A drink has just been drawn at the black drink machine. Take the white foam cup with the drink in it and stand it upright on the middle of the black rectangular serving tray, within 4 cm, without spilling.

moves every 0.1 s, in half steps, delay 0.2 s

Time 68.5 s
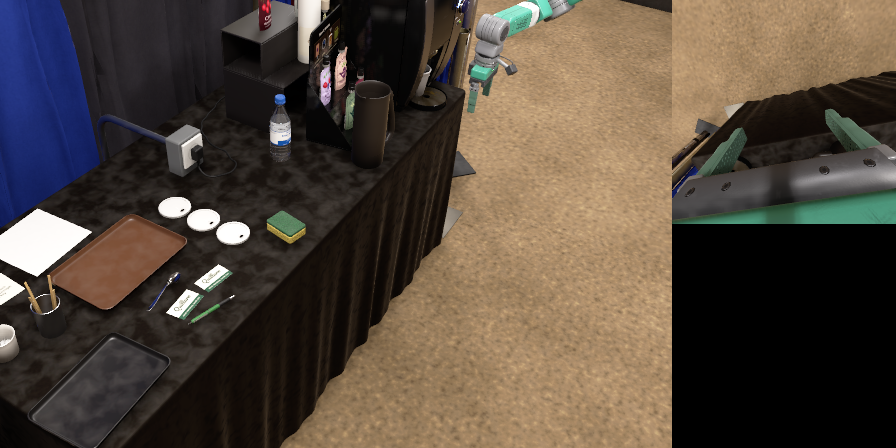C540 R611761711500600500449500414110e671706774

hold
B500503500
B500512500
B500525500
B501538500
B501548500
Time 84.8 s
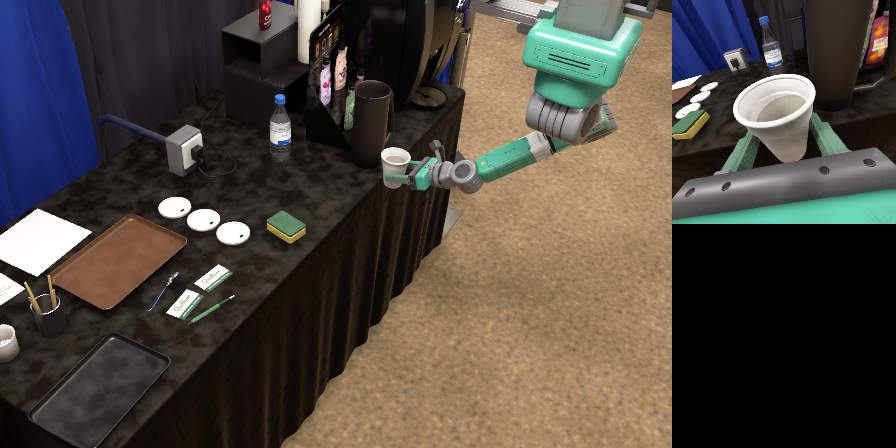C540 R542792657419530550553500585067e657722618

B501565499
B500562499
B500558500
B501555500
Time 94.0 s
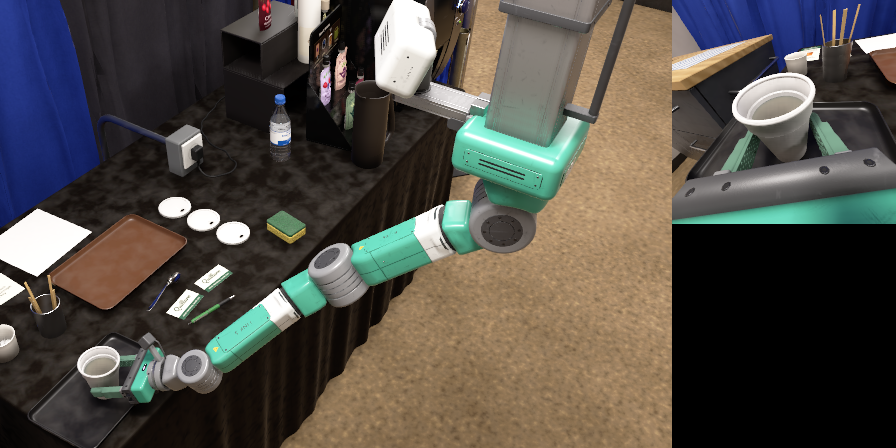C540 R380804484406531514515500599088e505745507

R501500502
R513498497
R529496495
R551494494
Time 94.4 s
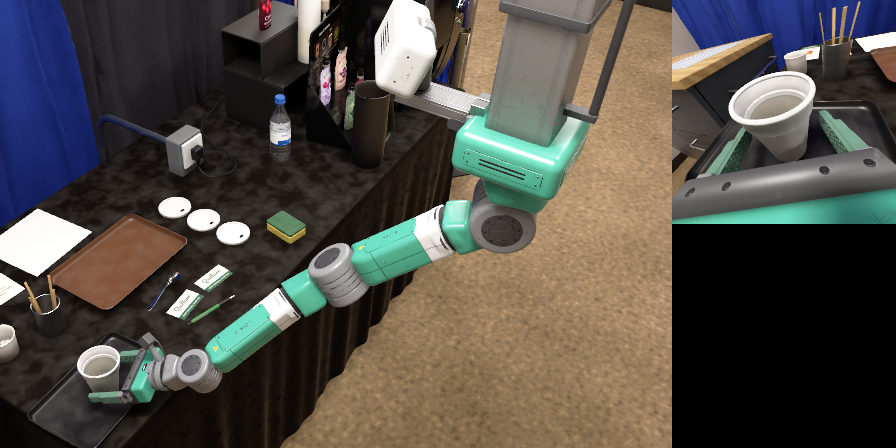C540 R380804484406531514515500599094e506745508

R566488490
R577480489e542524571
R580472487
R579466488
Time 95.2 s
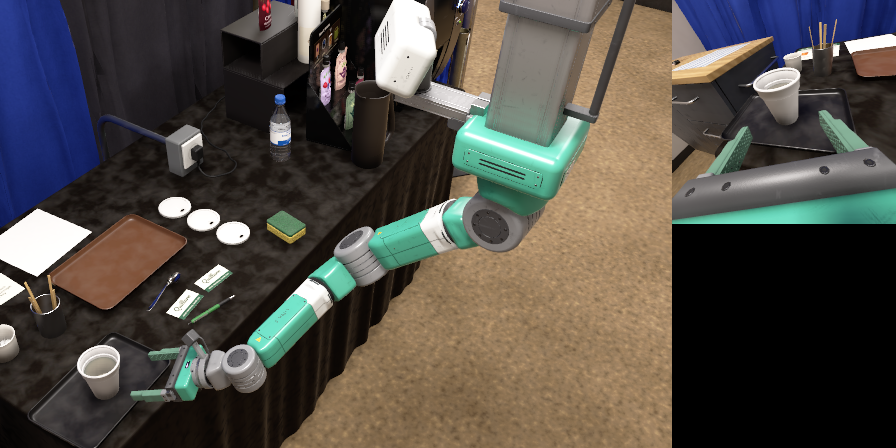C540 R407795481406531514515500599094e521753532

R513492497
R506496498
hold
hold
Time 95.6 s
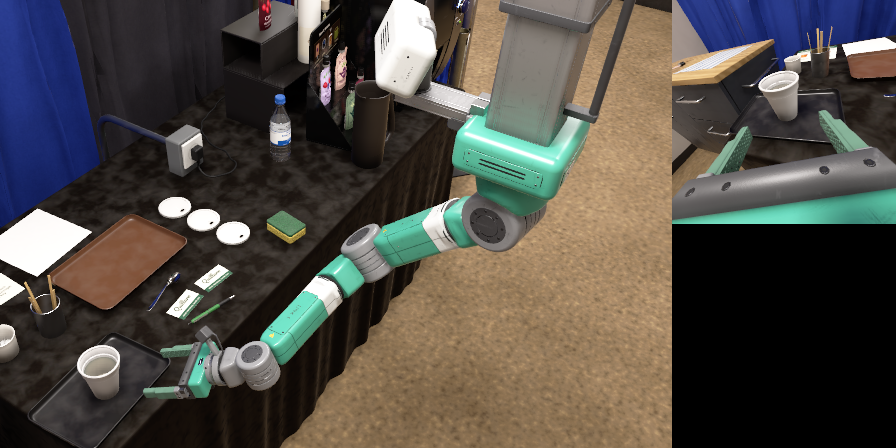C540 R411793480406531514515500599094e523754534

hold
hold
hold
hold
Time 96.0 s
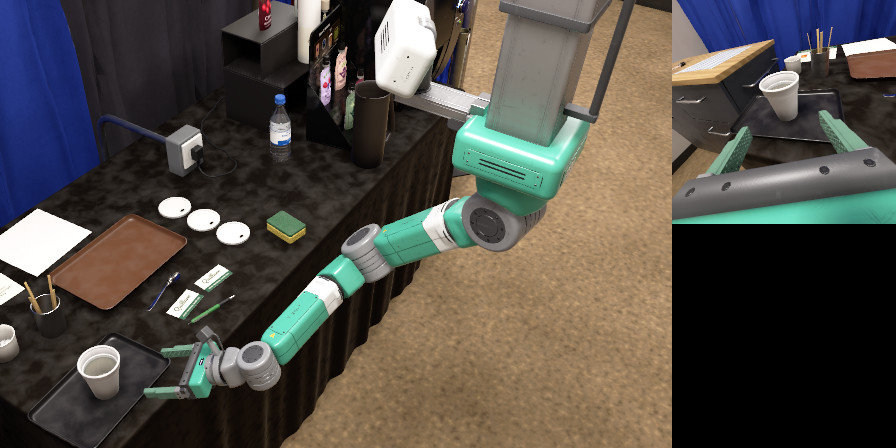C540 R411793480406531514515500599094e523754534

hold
hold
hold
hold
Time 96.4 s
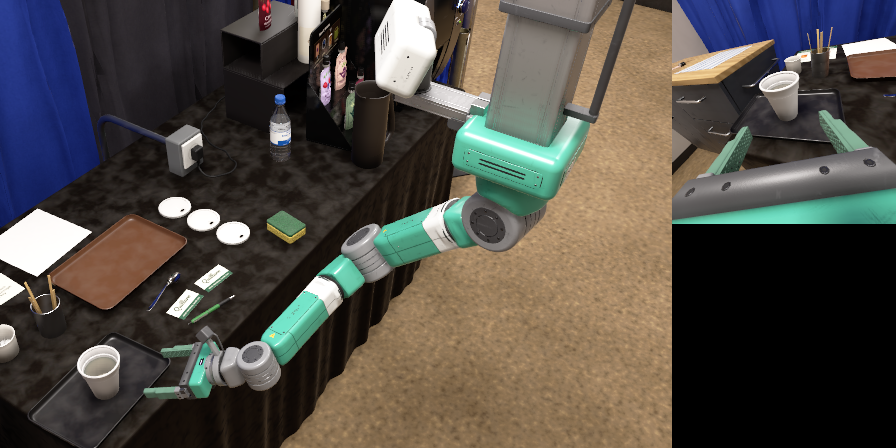C540 R411793480406531514515500599094e523754534

hold
hold
hold
hold
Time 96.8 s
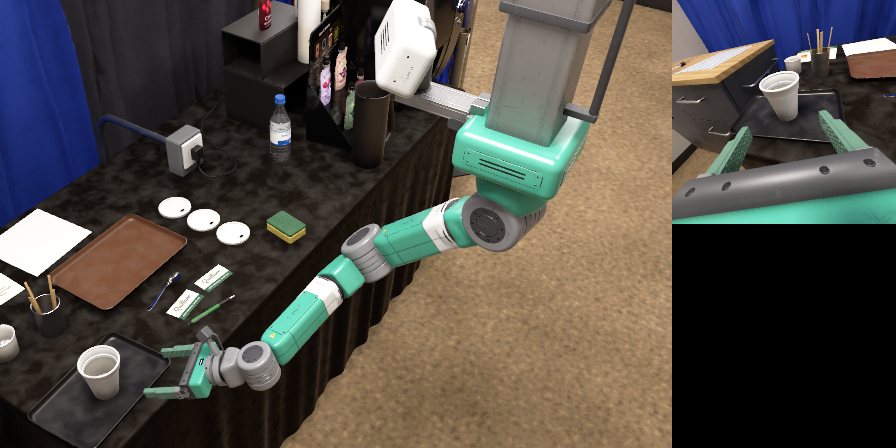C540 R411793480406531514515500599094e523754534

hold
hold
hold
hold
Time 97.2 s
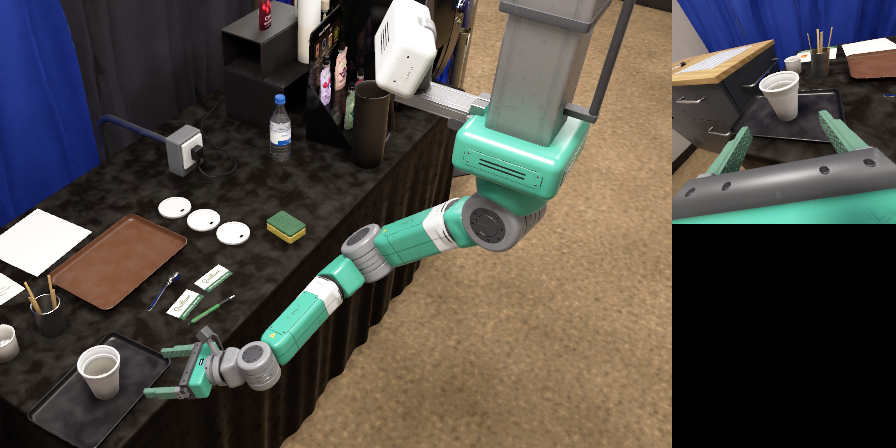C540 R411793480406531514515500599094e523754534

done
